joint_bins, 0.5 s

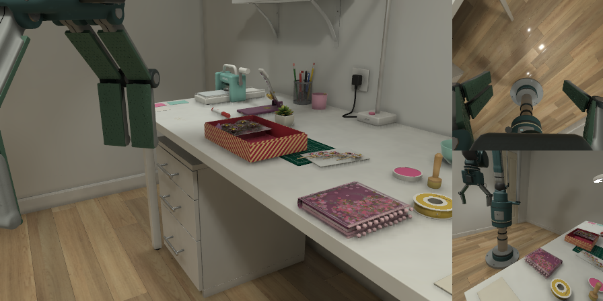R joints 0 14 139 0 90 0, 633 0 247, 0 0 -100, 0 -100 0, 164. Torso joints 178. Camera 850 -271 379, -28 90 -33, 96 28 -2

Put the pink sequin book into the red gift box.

118 135 129 128 128 163 255 128
